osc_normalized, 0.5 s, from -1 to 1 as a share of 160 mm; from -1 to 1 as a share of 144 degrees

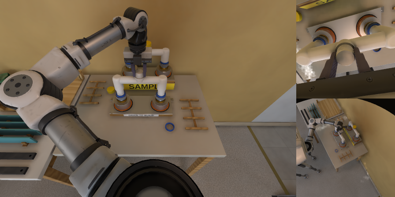R 717 104 1053, 0 0 -100, 9 -100 0, 37. Base. Camera 248 9 1420, 66 8 -75, 11 -99 0

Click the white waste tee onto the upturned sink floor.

[-0.004, 0.002, -0.025, 0.000, 0.000, 0.000, 0.49, 0.000, 0.000, 0.000]
